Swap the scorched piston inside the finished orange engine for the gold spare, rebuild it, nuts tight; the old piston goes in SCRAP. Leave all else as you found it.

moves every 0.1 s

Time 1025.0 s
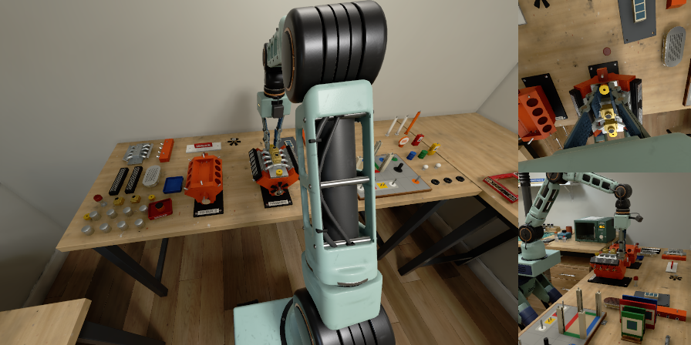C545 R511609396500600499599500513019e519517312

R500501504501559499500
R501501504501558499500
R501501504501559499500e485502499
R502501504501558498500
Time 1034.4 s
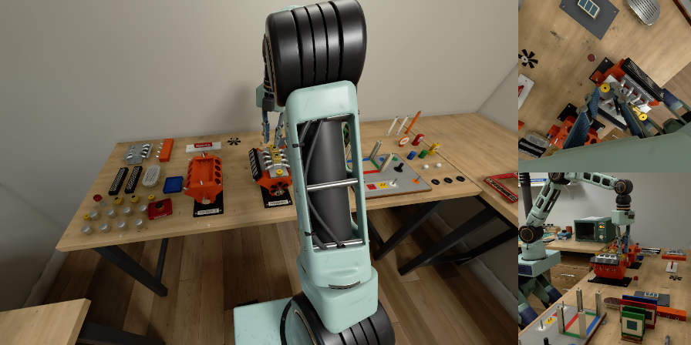C545 R511604397501600500594500467027e515517310

R500500500500444501500
R500500500500444500500
R500500499500443500500
R500500500500444501500
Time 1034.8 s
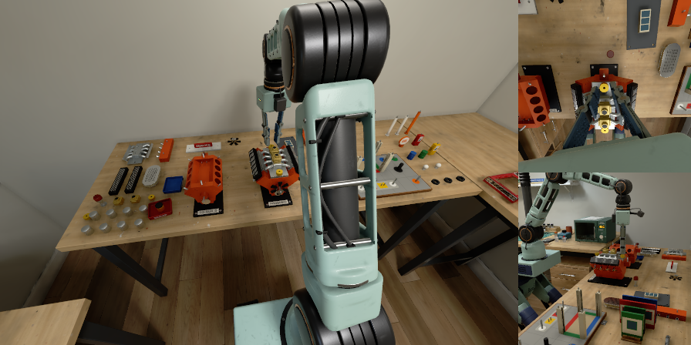C545 R511604396501600500587499550027e519517311

R500500500500444501500
R500500500500443500500
R499500500500445500500e505500502
R500500500500444500500
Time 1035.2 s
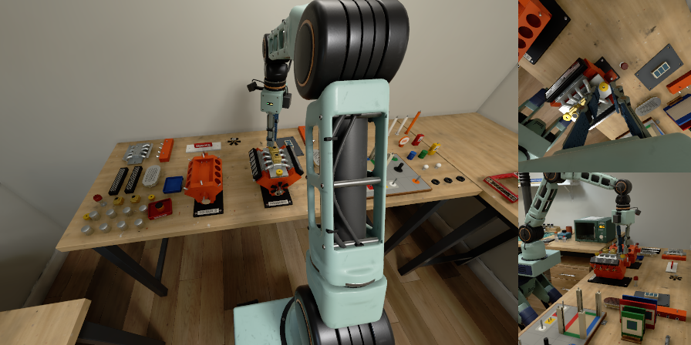C545 R511604396500600500520500598027e523516311

R500501500500444500500
R500500500500444501500
R500500500499443501500
R501500500500444500500
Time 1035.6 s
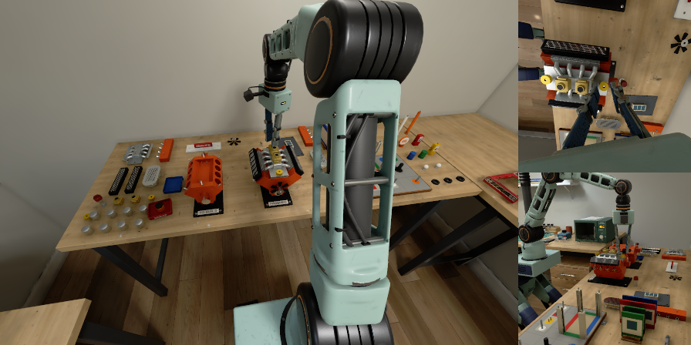C545 R511604397500600500439500580027e527517312

R500502500500446500500
R500509500500457500500
R500517500500471501485
R500513500500486501500
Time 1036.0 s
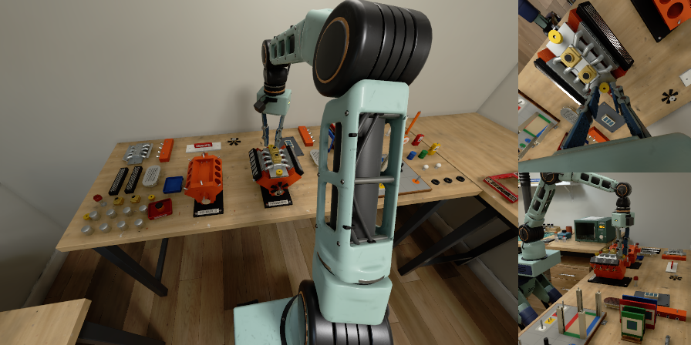C545 R511608396500600500404500527024e530518313

R500504500500496500500
hold
hold
hold
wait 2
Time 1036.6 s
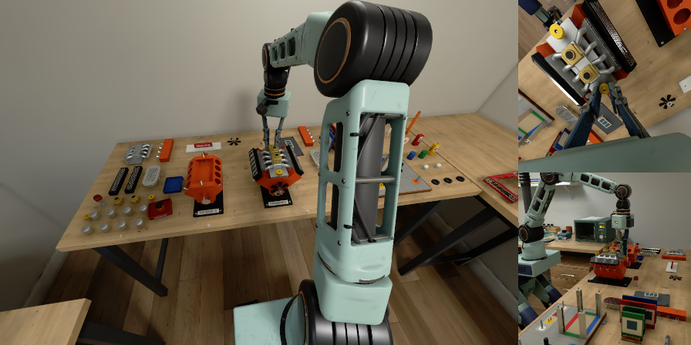C545 R511609397500600500403500523019e531518314

R500502500500519500500
R500502500500538499500
R500502500500549499500
R500502500500555499500
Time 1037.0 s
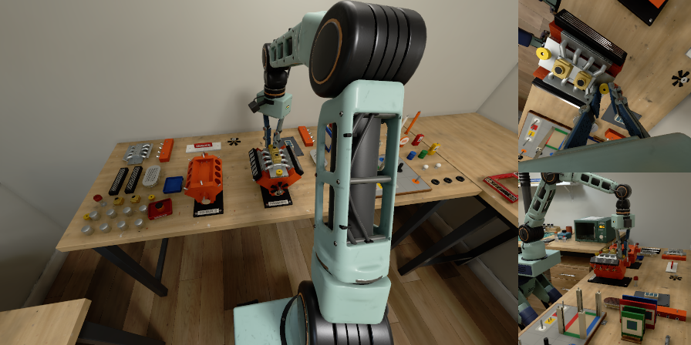C545 R511609397500600500423500564019e528517313

R499502500500559499500
R499502501500559499500
R499502501500559500500
R499502501500560500500
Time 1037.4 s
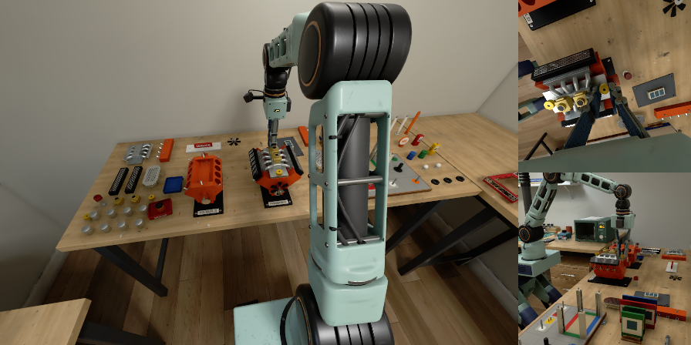C545 R511609396500600500499500600019e524517313

R499502502500560499500
R499502502500559499500e485501499
R499502503501559499500
R499502503501559499500
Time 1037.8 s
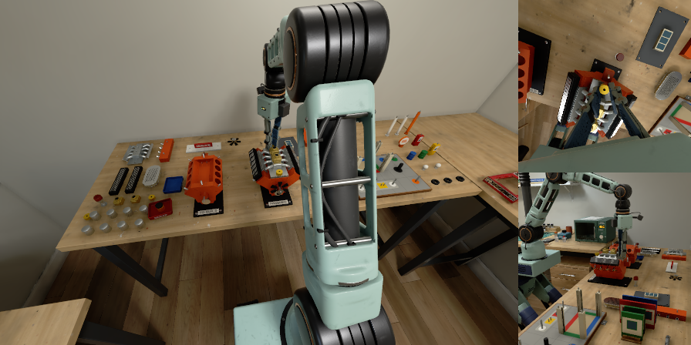C545 R511609396500600500577500564019e519517312

R499502503501560499500
R500502504501559499500
R500502504501558499500
R501501504501559499500
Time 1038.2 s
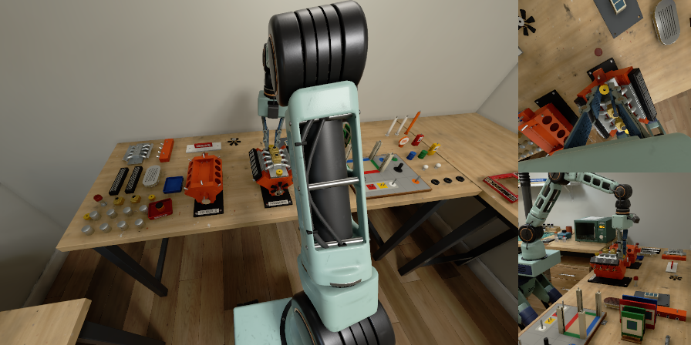C545 R511609396500600499598500482019e514518312

R501501504501560499500
R502501504501559499500
R502501503501559498500
R502501503501560498500
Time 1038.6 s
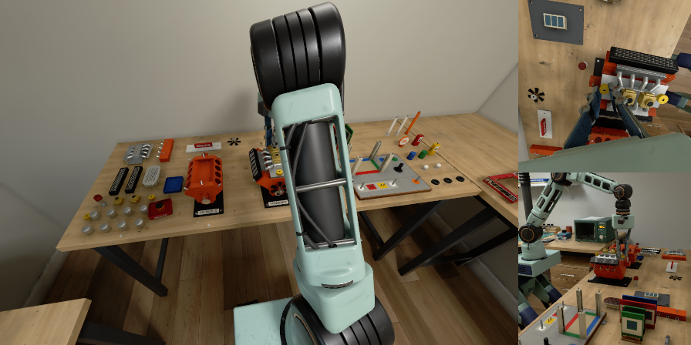C545 R511609396499600499548500412019e510519311

R502501503501559499500
R503501503501559499500e484506500
R503501502500560498500
R503501502500558498500
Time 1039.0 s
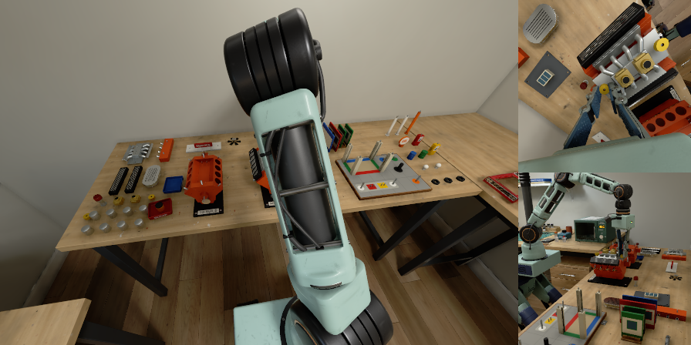C545 R511609396499600500463499407019e504521311

R503501501500553499500
R503501501501545499510
R502501501500527499507
R502501501500510499500
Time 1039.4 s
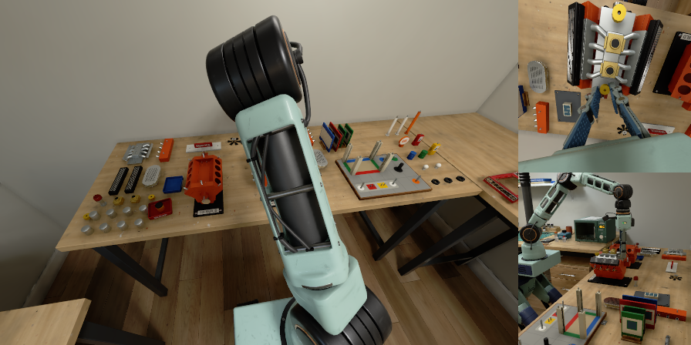C545 R511609396500600500416500446026e499522311

hold
R499498500500499499500
R500490500500490500500
R500483500500478500500
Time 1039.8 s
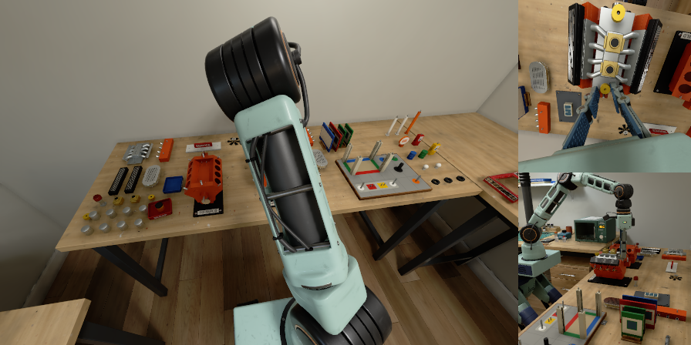C545 R511608396500600500419500442027e500522311

R501486500500463500500
R500496500500451500500
R500500500500445501500
R500500500500443501500
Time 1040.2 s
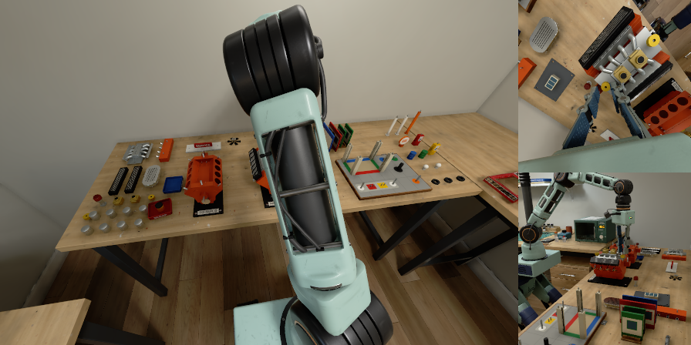C545 R511604397500600500473500404027e505520310

R500500500500444501500
R500500500500444500500
R500500500500444500500
R499500500500443500500
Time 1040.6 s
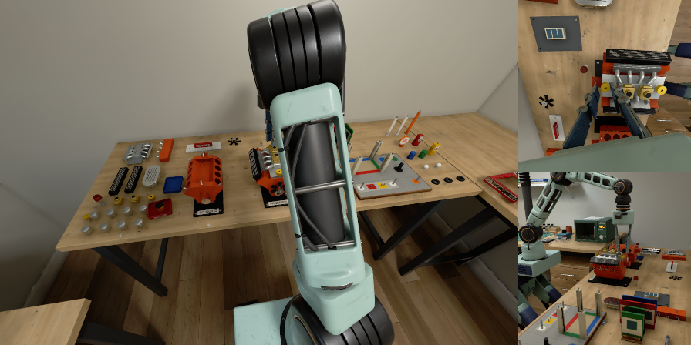C545 R511604397500600500555500417027e510518310

R500500500500444501500
R500500499499443501500e507498501
R500500500499444500500
R499501500500444500500
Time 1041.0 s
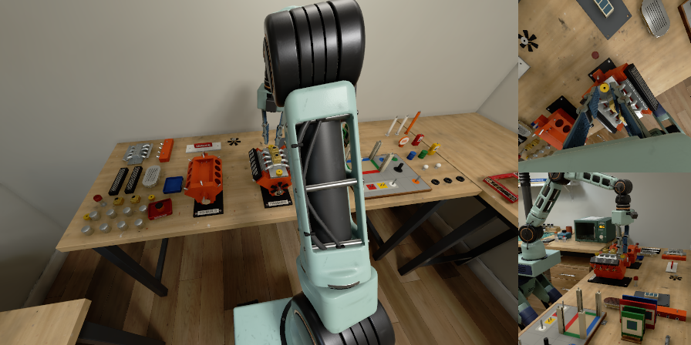C545 R511604397500600500599500487027e514517311

R501501500500444500500
R501499500500443501500
R499499500500444501500
R500500500500444500500
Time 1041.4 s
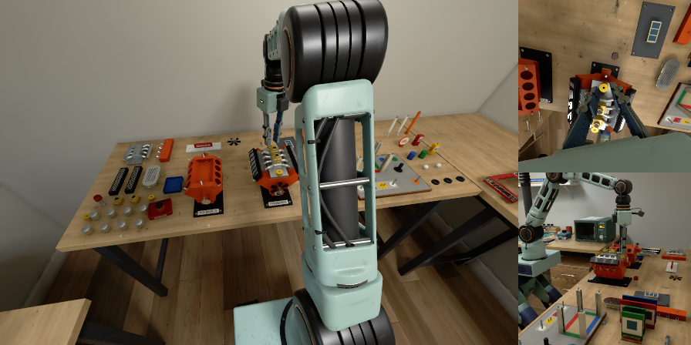C545 R511604396500600500574500567027e519517311

R500500500500444500500
R500500500500444501500
R500500500500444501500
R500501500500444500500
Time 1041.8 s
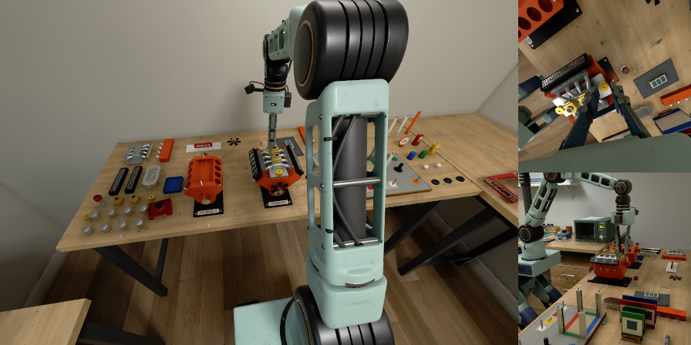C545 R511604396500600500499500600027e523516311

R500501500500443500500
R500500500500443500500
R500500500500444501500
R500502500500446501500
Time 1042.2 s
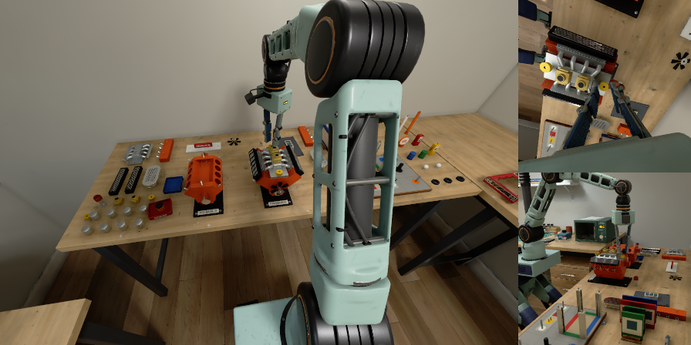C545 R511604397500600500424500565027e528517312

R500510500500457500500
R500517500500472500485
R500513500500486500500
R500504500500495500500
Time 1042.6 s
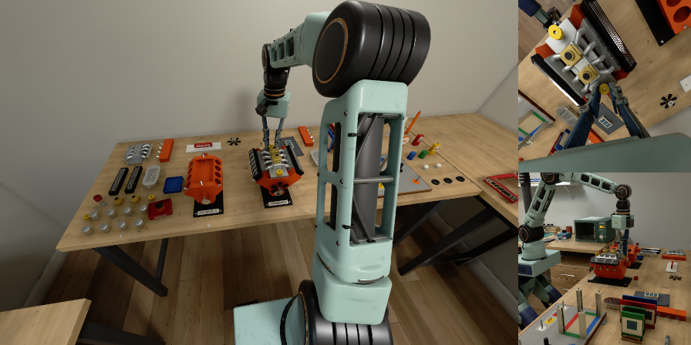C545 R511609396500600500403500523020e530518313

hold
hold
hold
hold
hold
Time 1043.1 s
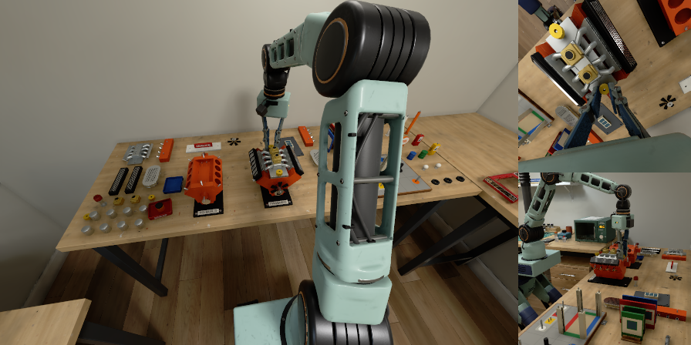C545 R511609397500600500403500522019e530518314

R500501500500522500500e492500499
R500501500500543500500
R500501500500549500500
R500501500500550499500
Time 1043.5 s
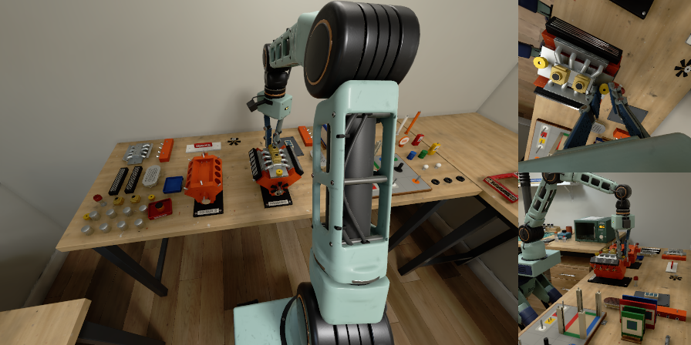C545 R511609397500600500432500573019e527517313

R499501500500550499500
R499501501500550499500
R499501501500551500500
R499501501500551500500
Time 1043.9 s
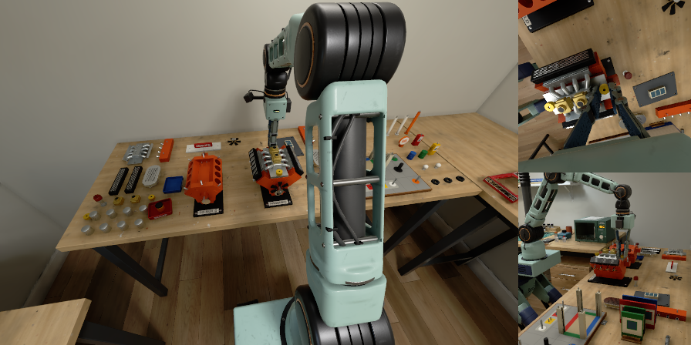C545 R511609396500600500501500600019e523517312

R499501502500550499500
R499501502500550499500
R499501502501551500500
R499501503501551500500
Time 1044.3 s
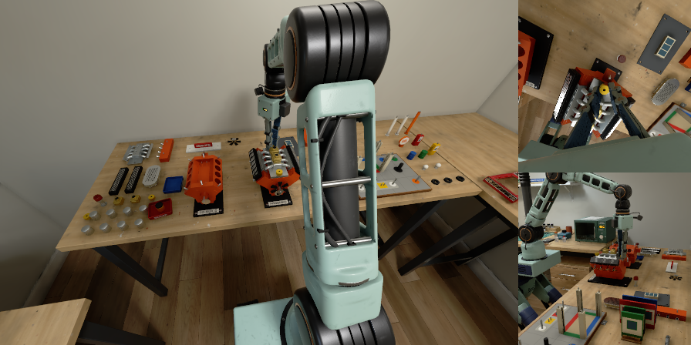C545 R511609396500600500569500572019e519517312

R499501503501551499500
R500501503501549499500
R500501503501544500500
R500501504501538500500
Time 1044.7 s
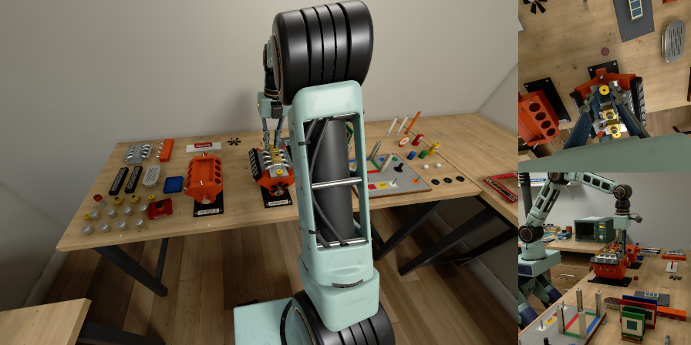C545 R511609396500600499599500511019e516518312

R500501504501530499500
R501501504501524499500
R501500504501520499500
R501500504501517500500
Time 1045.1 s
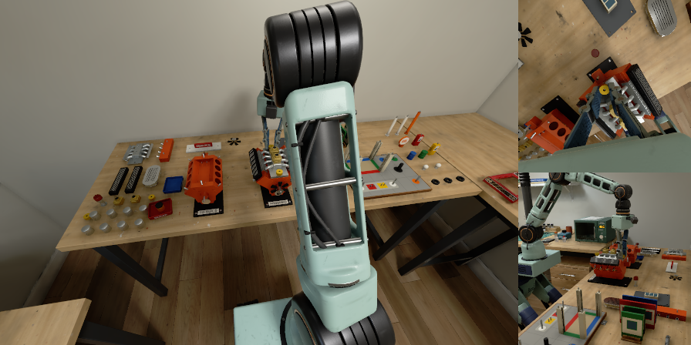C545 R511609396500600499597500477019e514518312

R501500504501517500500e493501499
R501500504501516499500
R501500503501512499500
R501500503501508500500
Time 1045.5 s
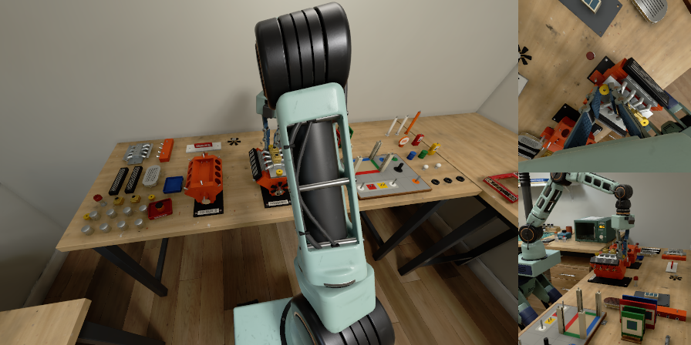C545 R511609396500600499591500459019e511519312

R502500503502507500500
R500500500500500500500
hold
hold
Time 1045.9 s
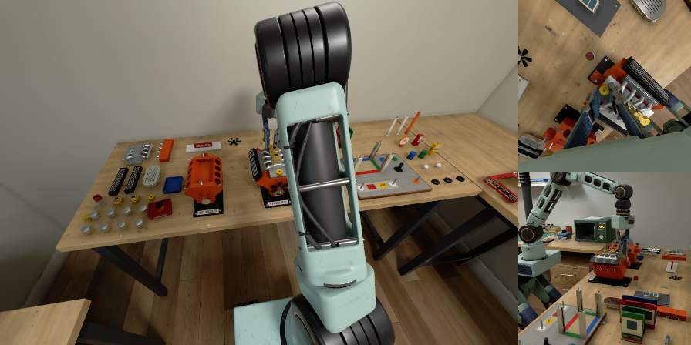C545 R511609396500600499591500458019e511518311

R500500500500499500500
hold
R500500500500499500510
R500500500500500500507
R500500500501500500500
R500495500
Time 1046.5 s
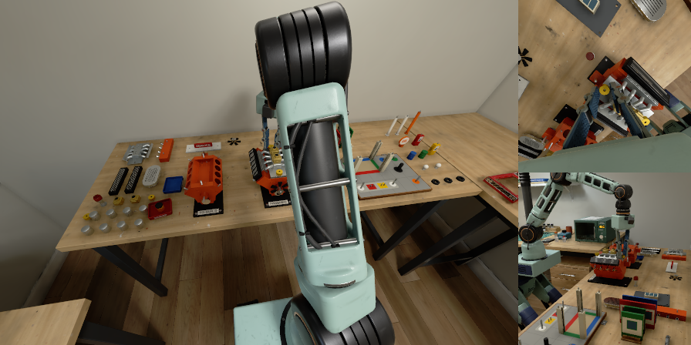C545 R511609396500600499591500458027e511518311

R500488501501499500503
R501486510500497500500
R503491520500494500506
R504505532500485500500
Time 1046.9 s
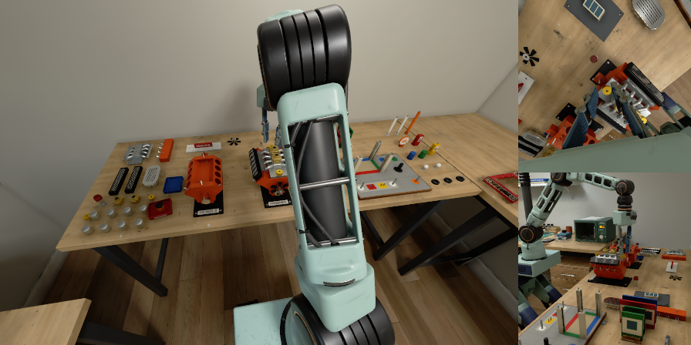C545 R511604400500600500593500463033e512520314

R504519538500475500500
R504535533500470500503
R503545523500469501500
R502542512501477501500
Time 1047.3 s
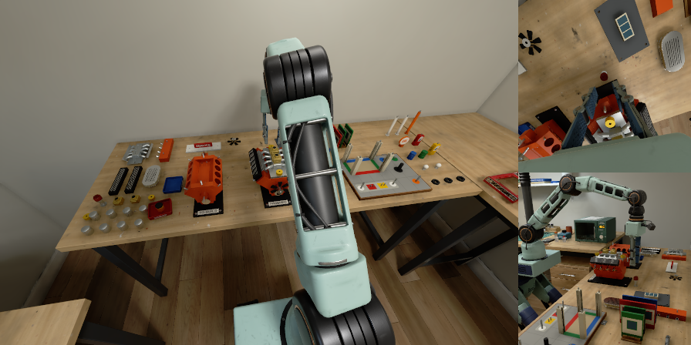C545 R513618414500600499600500504036e514532328

R501536505501487500500
R500522501501494500500
R499510500
hold
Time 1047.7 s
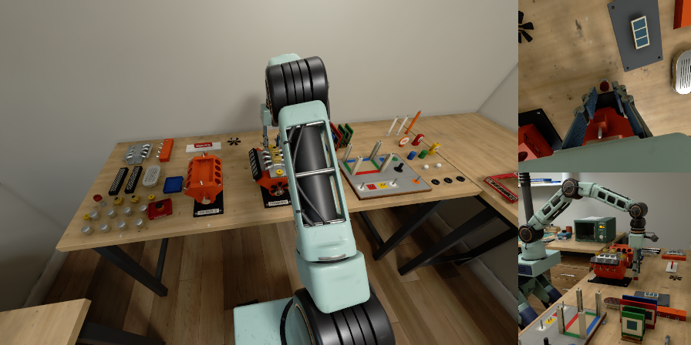C545 R513628415500600500599500517036e515535331

R500501500
hold
hold
R500506499
R500512499
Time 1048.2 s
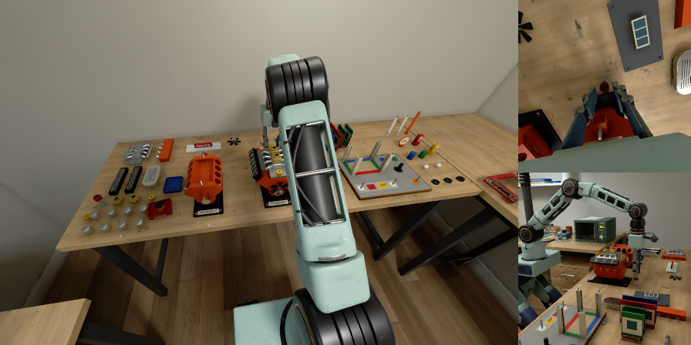C545 R513630415500600500599500516036e515535331

R500514499
R500513500
R500508500
hold
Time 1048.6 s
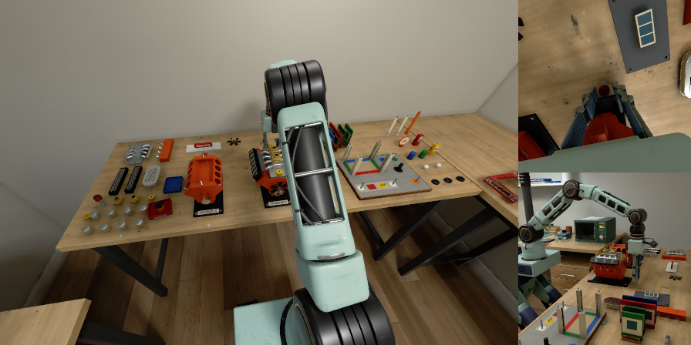C545 R513635415500600500599500516036e514537332

hold
R500499500500500500483
hold
hold
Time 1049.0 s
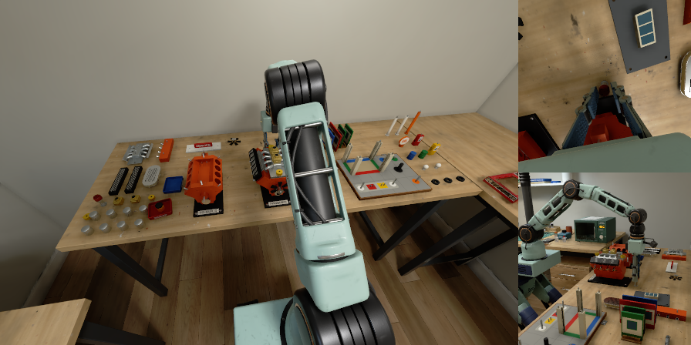C545 R513635415500600500599500516025e514537332

hold
hold
hold
R500496500
R500490500
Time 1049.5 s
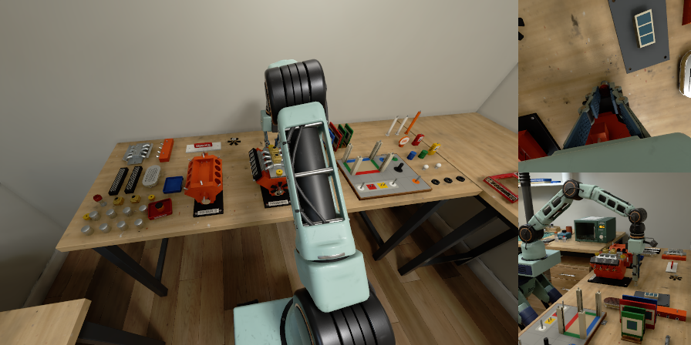C545 R513634415500600500599500516022e515537332

R500478500
R500466500
R499453498
R498444496
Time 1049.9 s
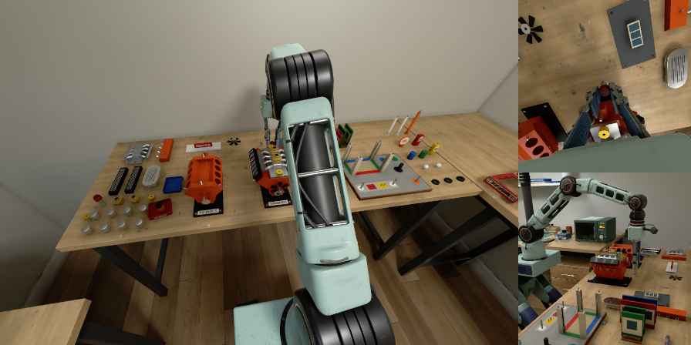C545 R513617414500600500599500516022e515532328

R498443492
R497448488
R495463483
R494479478
